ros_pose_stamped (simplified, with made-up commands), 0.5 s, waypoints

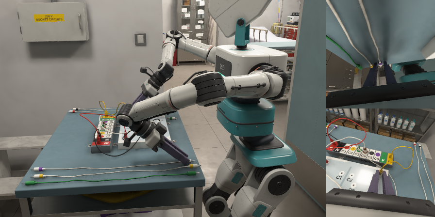R 538 -153 66, 68 2 -74, 5 -100 2, 13. L 352 251 20, -74 2 -67, -3 -100 1, 23. Base. Camera 530 1158 523, -11 -94 -32, -99 12 -2
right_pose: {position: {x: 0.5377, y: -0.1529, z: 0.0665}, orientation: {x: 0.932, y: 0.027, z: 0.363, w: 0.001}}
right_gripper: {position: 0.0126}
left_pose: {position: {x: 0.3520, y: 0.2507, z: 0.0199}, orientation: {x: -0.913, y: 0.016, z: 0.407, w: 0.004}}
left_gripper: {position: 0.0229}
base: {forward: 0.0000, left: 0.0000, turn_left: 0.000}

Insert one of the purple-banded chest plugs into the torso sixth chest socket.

right_pose: {position: {x: 0.5348, y: -0.1534, z: 0.0435}, orientation: {x: 0.932, y: 0.028, z: 0.361, w: 0.001}}
right_gripper: {position: 0.0000}
left_pose: {position: {x: 0.3517, y: 0.2511, z: 0.0189}, orientation: {x: -0.915, y: 0.016, z: 0.404, w: 0.004}}
left_gripper: {position: 0.0000}
base: {forward: -0.0001, left: 0.0000, turn_left: 0.000}
